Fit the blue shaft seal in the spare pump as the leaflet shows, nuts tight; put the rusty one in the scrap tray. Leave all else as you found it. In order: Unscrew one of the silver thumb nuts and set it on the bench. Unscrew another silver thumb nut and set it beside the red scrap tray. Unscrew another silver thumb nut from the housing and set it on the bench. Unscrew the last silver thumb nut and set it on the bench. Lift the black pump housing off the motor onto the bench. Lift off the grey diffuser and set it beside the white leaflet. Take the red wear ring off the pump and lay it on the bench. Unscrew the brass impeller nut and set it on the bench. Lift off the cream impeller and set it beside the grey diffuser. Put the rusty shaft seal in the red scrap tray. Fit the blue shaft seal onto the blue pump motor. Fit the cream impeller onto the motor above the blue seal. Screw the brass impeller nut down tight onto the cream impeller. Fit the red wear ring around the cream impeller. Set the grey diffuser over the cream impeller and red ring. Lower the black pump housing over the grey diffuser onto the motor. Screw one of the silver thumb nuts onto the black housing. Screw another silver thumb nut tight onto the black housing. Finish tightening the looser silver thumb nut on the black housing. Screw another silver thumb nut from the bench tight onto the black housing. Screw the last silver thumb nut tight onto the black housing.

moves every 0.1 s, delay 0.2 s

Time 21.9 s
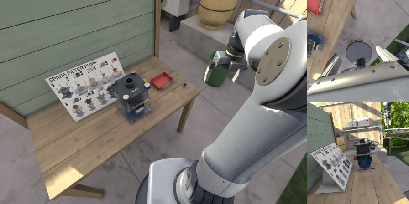C554 R566610359501600500600499497110e541529281

hold
B502500503
B505499512
R500500500 B511498525
B517498537
B521498547
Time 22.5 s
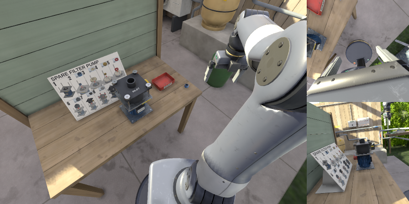C554 R566610359501600501600499497110e542529280

B525498556
B529497565
B531497570
B532497573
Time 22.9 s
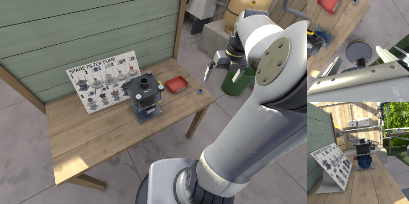C554 R566610359501600500600499497110e542529279

B534498576
B533498574
B532498572
B530497568
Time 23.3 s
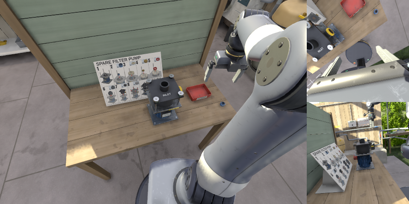C554 R566610359501600500600499497110e542529279

B526497559
B523498553
B518498542
B513498530
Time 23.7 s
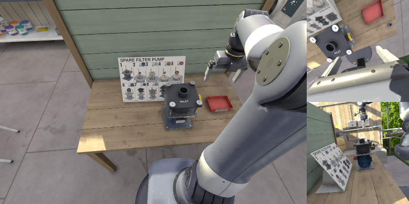C554 R566610359501600500600499497110e542529279

B508499519
hold
hold
hold
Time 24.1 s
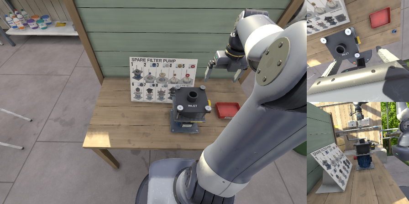C554 R566610359501600500600499497110e541529280

hold
hold
R496493498500505500460
R489487495500512500460
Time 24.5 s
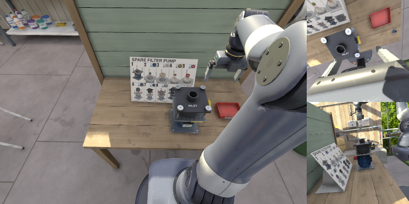C554 R566610359501600500600499497110e541529281

R478490491500521500460
R468496487500529500460
R465502486500534500460
R466506486499536500530
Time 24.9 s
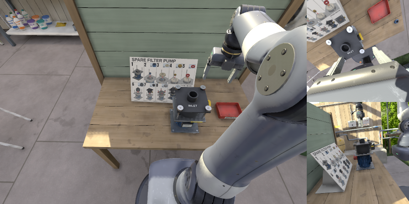C554 R559607356501600500596499473085e539528277

R467509487499537501500
R468511488500537501500
R469513488500537500500
R469516487500538500464
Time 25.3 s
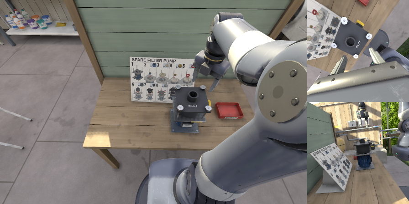C554 R544610350501600500568499427076e536527270

R469520487500537500500
R471523488500534501500
R480525492500526501500
R490522496500516500500
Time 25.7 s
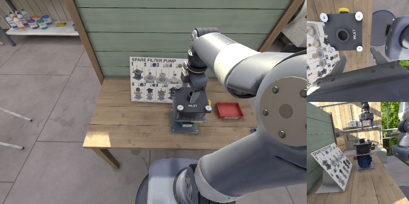C554 R529618345501600500519500402073e535527267

R496513498500508500500
hold
R501500500
hold
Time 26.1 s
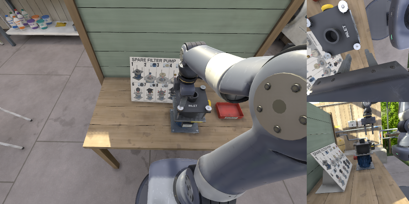C554 R525626343500600500497500400045e534527269

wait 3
R502507500500505500500
R503517501500510500500
R503526501500514500500
R503531500500515500500
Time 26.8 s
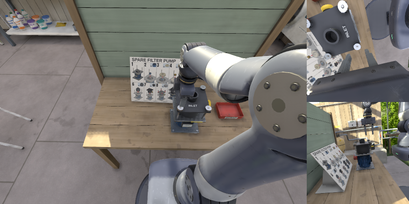C554 R525627343500600500495500400045e534527270

R502525499500510500500
R501516500
R501510500
R501507500
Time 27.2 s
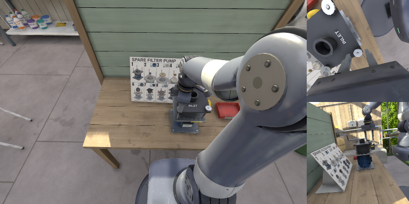C554 R526639344500600499476500403045e534528277

R500503499
R500501499
hold
hold
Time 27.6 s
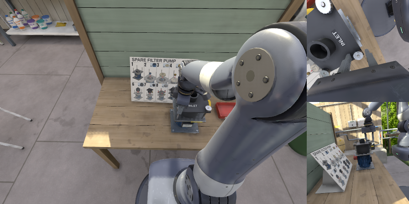C554 R526642344500600500476500403045e533528279

hold
R500499500501500500492
R500499500501500500460
R501500499500500500460
R501500499500500500465
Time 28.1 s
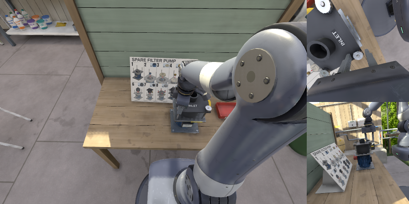C554 R526642344500600501476501403039e533528279

hold
R501500500500499500500
R501500500500491500500
R501500500500480500500
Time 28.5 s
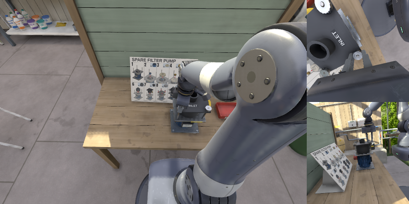C554 R526642343500600500476500403026e533528279

R501500500500464500500
R501500500500449500500
R501500500500443501500
R501500500500442501500
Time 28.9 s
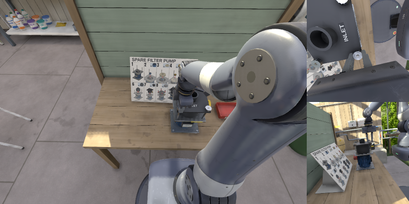C554 R526642343500600500517500402026e533528279

R501500500501441500500
R500500501501441500500
R500500501500441501500
R500500501500442501500
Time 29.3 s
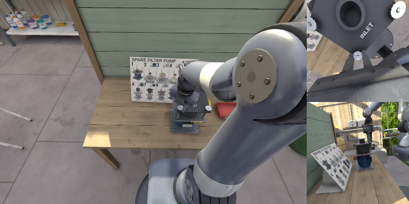C554 R526642343500600500587500451026e533528279

R500500501501441501500
R500500501501441501500
R500500501500441501500
R500500501500441500500
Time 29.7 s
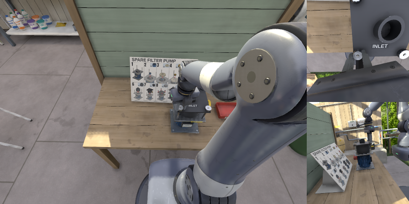C554 R526642343500600500593500537026e533528279

R500500501501441501500
R499500500500441501500
R499500500500442500500
R500500500501442500500
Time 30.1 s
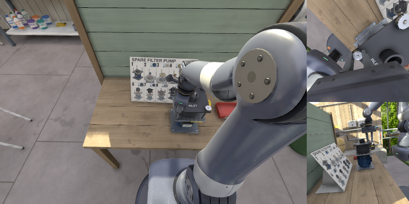C554 R526642343500600500528500596026e533528279

R500500500501441501500
R500500500500441501500
R500500500500442501500
R500500500501444501500
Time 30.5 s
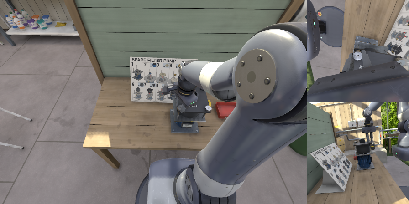C554 R526642343500600500444500583025e533528279

R500500500501457501500
R500500500500473501500
R500500500500487501500
hold
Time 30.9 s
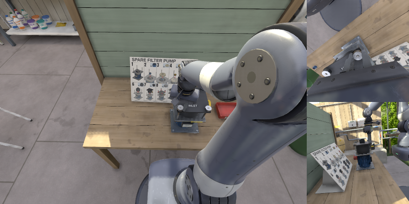C554 R526642343501600500403501524025e533528279

hold
R500500500500510501511
R500500500500522501500
R500500500500538500500
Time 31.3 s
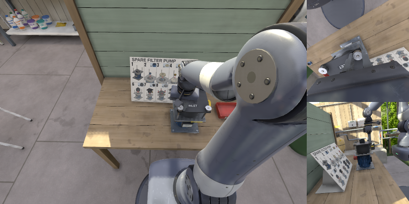C554 R526642343501600500402501519026e533528279

R500500500500552500500
R500499499500557500500
R501499499500558500500
R501500500500559500500
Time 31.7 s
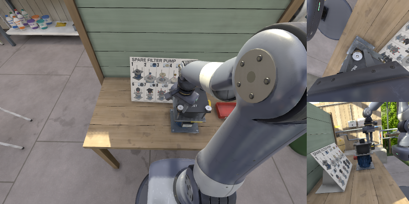C554 R526642344500600500433500574036e533528279

R501500500499559500500
R500500499499558500500
R500500499500559500500
R500499500500558500500
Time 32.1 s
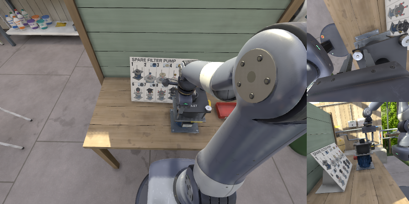C554 R526642344500600500516500599036e533528279

R501499500500559500500
R501500500499558500500
R501500499499558500500
R500500500500559499500
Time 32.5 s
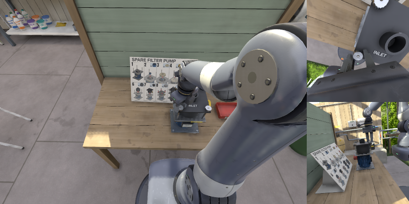C554 R526642344500600501587500550036e533528279

R500500500500558499500
R500500500500559500500
R501499499500559500500
R501499499500559500500
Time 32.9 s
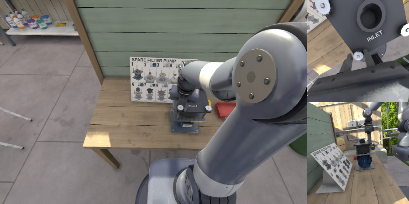C554 R526642344500600500593500464036e533528279

R500500500500558500500
R500500500500559500500
R500500500500559500500
R501500499500559500500
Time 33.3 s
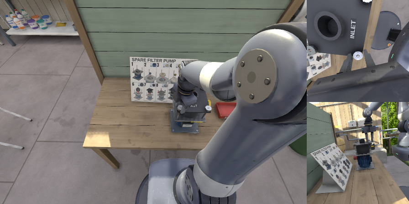C554 R526642344500600500530500405036e533528279

R501500499500558500500
R501499500500559500500
R500499500499557500500
R500500500499543500500
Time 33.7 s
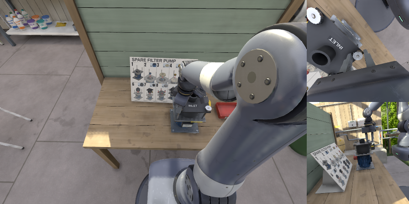C554 R526642343500600500444500417036e533528279

R500500500500528500464
R501499499501504500500
R501499499500483500500
R500499499500463500500
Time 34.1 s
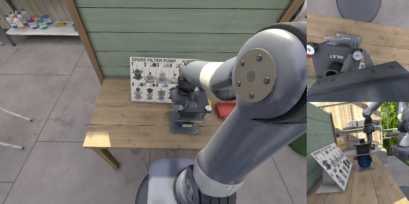C554 R526642344500600500409500458028e533528279

R500499500500448500500
R500499500500442500500
R500499500501442501500
R500499500501441501500
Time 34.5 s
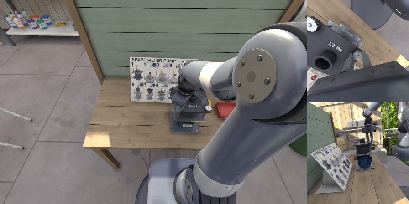C554 R526642343500600500450500414025e533528279

R500499500500441501500
R500499500500442501500
R500499500500441501500
R500499500500442501500
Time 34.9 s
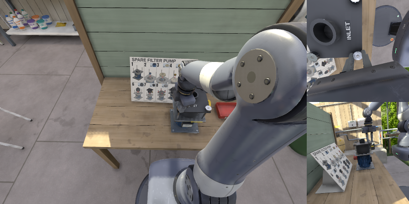C554 R526642343500600500536500407025e533528279

R500499500500441501500
R500499500500441501500
R500499500500442501500
R500499500500442502500
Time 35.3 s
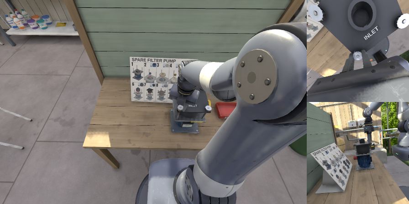C554 R526642343501600500595499470025e533528279

R500499500500442502500
R500499500500442501500
R500499500500441501500
R499499500500441501500
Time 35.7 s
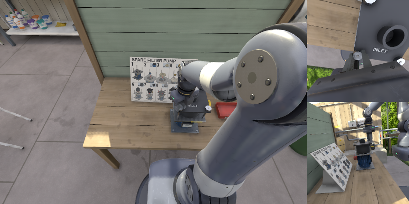C554 R526642343501600500584499555025e533528279

R499499500500441501500
R499499500500441501500
R499499500500441501500
R499499500500441501500
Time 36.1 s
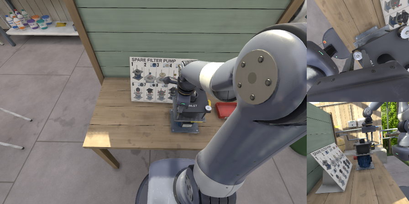C554 R526642343501600501509499600025e533528279

R499499500500442501500
R499499500499441501500
R500499500499444501500
R500499500500456501500
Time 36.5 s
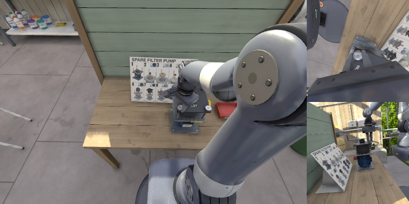C554 R526642344501600501428500570025e533528279

R500499500500471501500
R500500500500486501500
R500500500500495501500
hold
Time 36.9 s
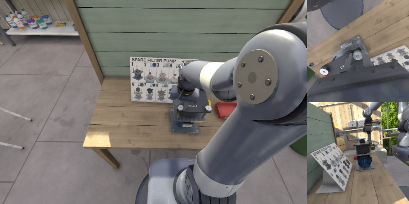C554 R526642344500600500402500519025e533528279

hold
R500500500500511501511
R500500500500523501500
R500500499499538500500
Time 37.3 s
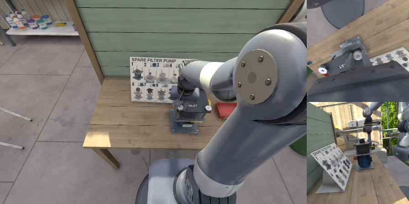C554 R526642344500600500402500519026e533528279

R500499499499552500500
R500499500500557500500
R501500500500558500500
R501500499500559500500
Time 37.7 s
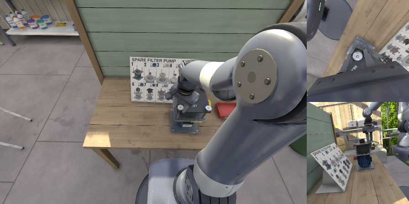C554 R526641344500600500433500574036e533528279

R500500499499558500500
R500499500499558500500
R501500500499559500500
R501500499500558499500
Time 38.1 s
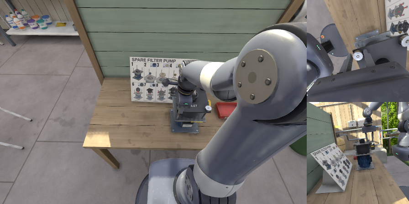C554 R526642344499600500516500599036e533528279

R500500499500559499500
R500499500500558500500
R501499500499559500500
R501500500499560500500
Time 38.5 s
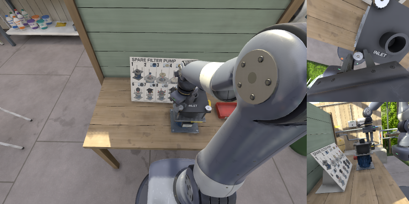C554 R526642343500600500586500550036e533528279

R500500500500558500500
R500500499500559500500
R500499499500559500500
R501499500499558500500
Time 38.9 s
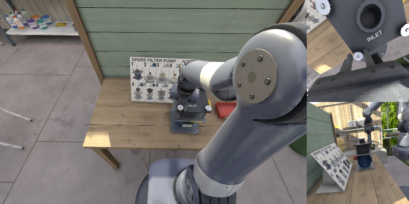C554 R526642344500600500593500463036e533528279

R501500500499558500500
R501500500500559499500
R500500499500558499500
R500500499500558500500
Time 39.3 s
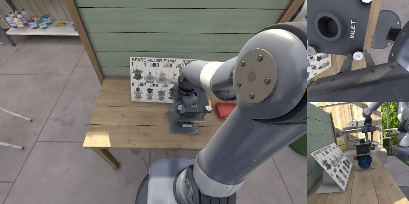C554 R526642344499600500530500404036e533528279

R500500500500559500500
R501499500499559500500
R501499500499556500500
R500500500500544500500
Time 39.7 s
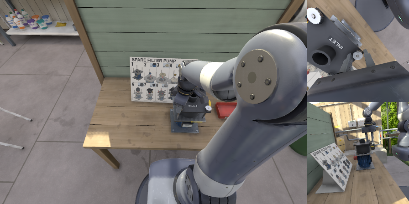C554 R526642344500600500444500417036e533528279

R500500499500528500464
R501499499500504500500
R501499500500483500500
R500500500500463500500
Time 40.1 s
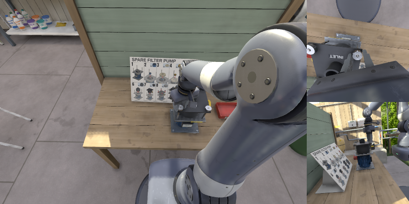C554 R526642343499600500409499459028e533528279

R500499500501448500500
R500499500501442501500
R500500500500442501500
R501500500500442501500
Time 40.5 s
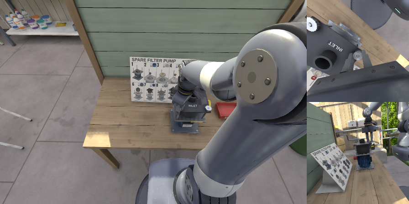C554 R526642344500600500450500413026e533528279

R501500500501441501500
R501500500501441501500
R501500500500442501500
R500500500501441501500
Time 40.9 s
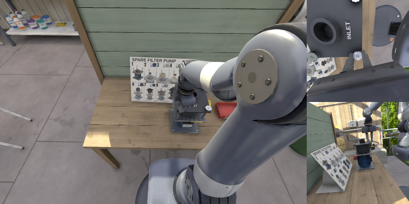C554 R526641343500600500536500407025e534528279

R500500501501441501500
R500500501501442501500
R500500501501441501500
R500500501501441501500
